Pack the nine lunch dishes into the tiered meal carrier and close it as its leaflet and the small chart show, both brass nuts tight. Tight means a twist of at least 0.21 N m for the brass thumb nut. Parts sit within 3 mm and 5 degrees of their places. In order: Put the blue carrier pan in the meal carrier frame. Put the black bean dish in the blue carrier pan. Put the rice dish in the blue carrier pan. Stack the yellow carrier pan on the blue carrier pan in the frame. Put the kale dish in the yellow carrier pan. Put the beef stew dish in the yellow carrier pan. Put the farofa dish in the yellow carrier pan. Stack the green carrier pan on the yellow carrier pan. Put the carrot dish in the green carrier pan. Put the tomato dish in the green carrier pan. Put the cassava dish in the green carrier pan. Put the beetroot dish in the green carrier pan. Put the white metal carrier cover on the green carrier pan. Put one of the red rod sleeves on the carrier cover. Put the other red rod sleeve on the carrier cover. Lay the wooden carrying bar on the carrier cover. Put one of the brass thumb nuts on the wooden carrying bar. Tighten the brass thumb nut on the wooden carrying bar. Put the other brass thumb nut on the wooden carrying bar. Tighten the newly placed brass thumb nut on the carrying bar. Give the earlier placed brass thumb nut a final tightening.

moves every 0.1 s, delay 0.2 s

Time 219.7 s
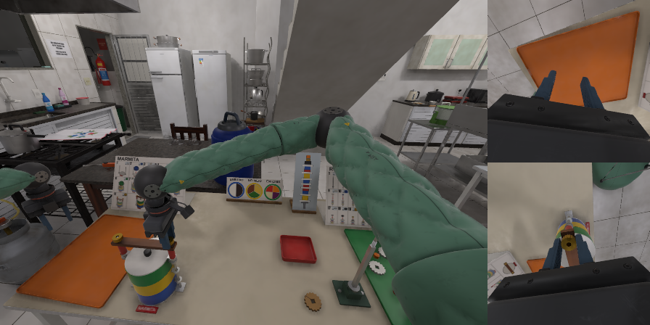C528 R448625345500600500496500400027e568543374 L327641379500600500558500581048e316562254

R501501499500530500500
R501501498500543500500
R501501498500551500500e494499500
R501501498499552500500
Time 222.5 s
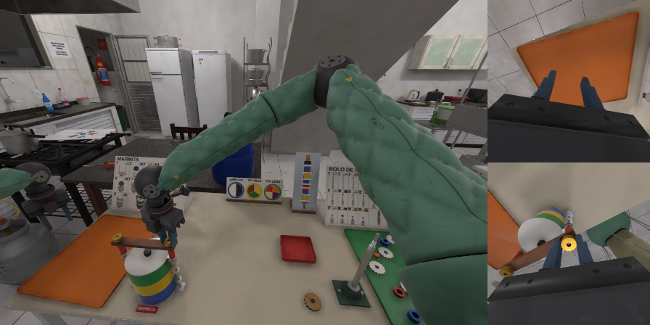C528 R447625345500600499589500454027e558511365 L327641379500600500558500581048e316562254

R501500499500520500500
hold
R501500499500501500500
hold
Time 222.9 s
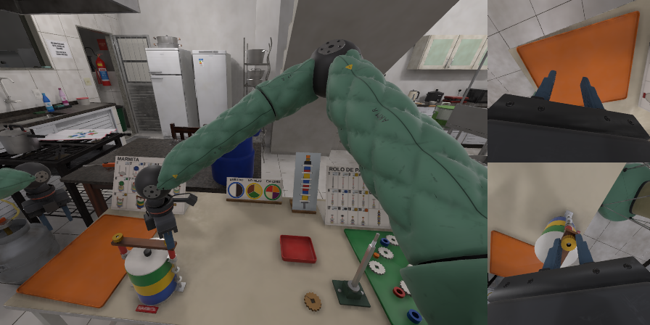C528 R447625345500600500553500415027e556505362 L327641379500600500558500581048e316562254

R501500499500500500510
hold
hold
hold
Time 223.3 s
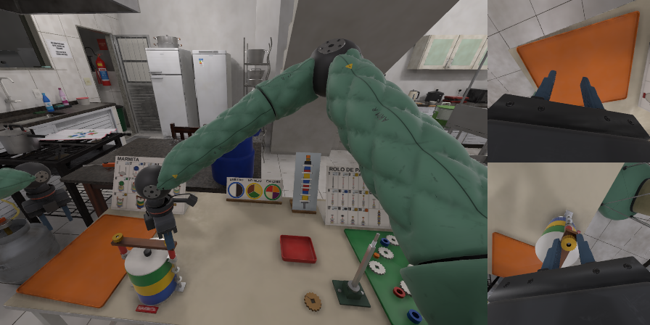C528 R447625345500600499552500415037e556505362 L327641379500600500558500581048e316562254

R502498499500497500500
R501497499501483500500
R501497499501468500500
R501498499500455500500
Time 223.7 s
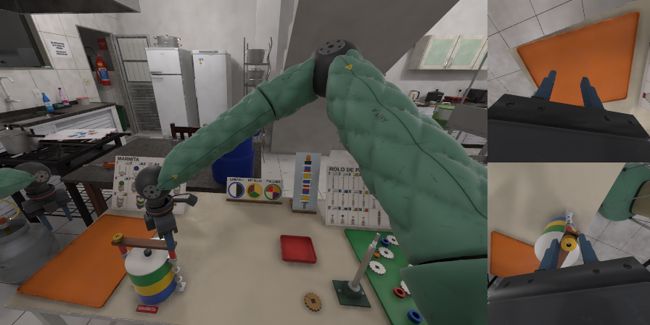C528 R448626345500600500557500418037e556505362 L328641379500600500558500581048e317562254

R501499499500448500500e503524511
R501499499500444500500
R501499499500444500500
R501499499500445500500e503523509
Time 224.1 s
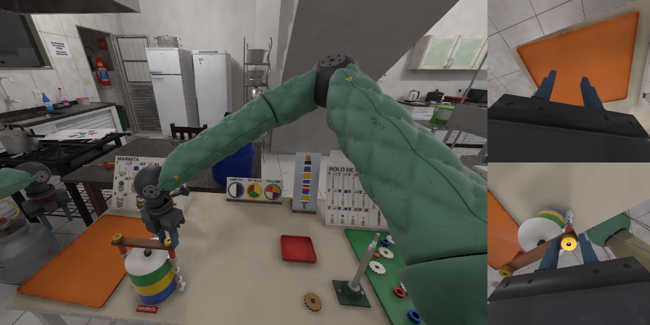C528 R447625345500600500597500474037e559512365 L328641379500600499558500581048e316562254

R501499499500446501500
R501498499500446501500e501520507
R502499499500446500500
R501499499500447500500
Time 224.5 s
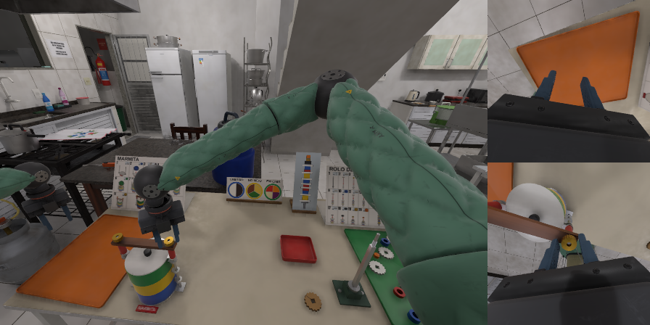C528 R447625345500600500578500563037e562521369 L327641379500600500558500581048e316562254

R501499499500447500500e500518506
R501499499500446501500
R501499499500447501500
R502499499500447500500e499515504
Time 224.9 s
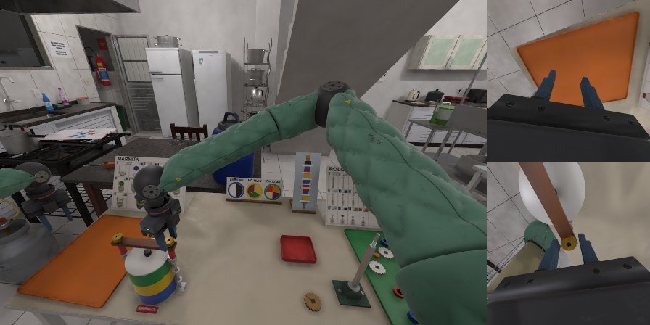C528 R447625345500600500517500598037e563526370 L327641379500600499558500581048e316562254

R501498499500447500500
R501498499500447500500
R501499499500447500500e498515504
R501499499500446501500
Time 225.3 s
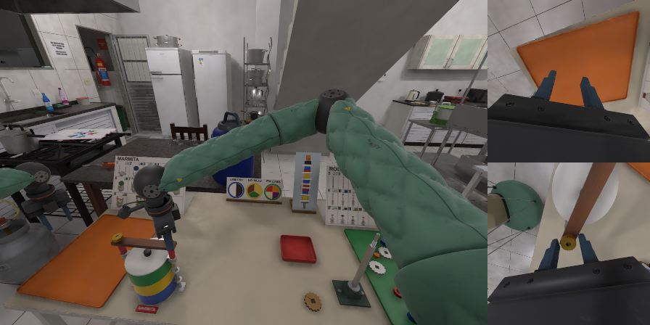C528 R447625345500600500433500574037e565533372 L327641379500600500558500581048e316562254

R502499499500447501500e499514503
R502499499500447500500
R501498499500447500500
R501499499500447500500e498512503
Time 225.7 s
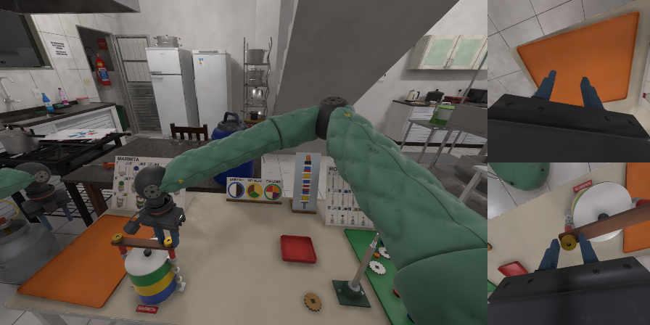C528 R447625345500600500401500511037e566536373 L327641379500600499558500581048e316562254

R501499499500446500500
R501499499500447500500e496511502
R501499499500447501500
R501498499500448501500
